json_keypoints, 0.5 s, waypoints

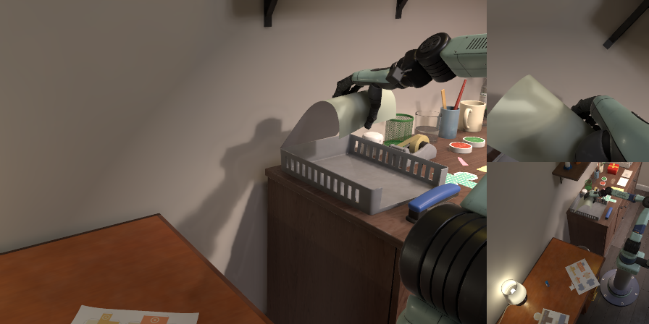R 566 -333 1001, 42 5 -91, 88 23 42, 82, tips 15 -2 124, 21 96 125, 4 95 125, -12 91 122, -27 92 108. Camera -248 457 1278, 81 -49 -34, -52 -85 -1
{"arm": {"points": [515.5, -338.6, 1109.3, 521.0, -344.2, 979.0, 611.0, -321.1, 1022.2], "thumb": [15.0, -2.0, 124.4], "index": [20.6, 96.0, 125.1], "middle": [3.9, 95.0, 125.2], "ring": [-12.1, 90.9, 121.7], "little": [-27.4, 92.0, 108.2]}}

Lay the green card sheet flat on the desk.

{"arm": {"points": [534.1, -219.5, 1107.4, 542.5, -221.6, 977.6, 615.6, -167.3, 1020.5], "thumb": [15.0, -0.6, 124.6], "index": [20.6, 95.6, 125.2], "middle": [3.9, 95.3, 125.2], "ring": [-12.1, 90.6, 121.7], "little": [-27.5, 92.6, 107.9]}}
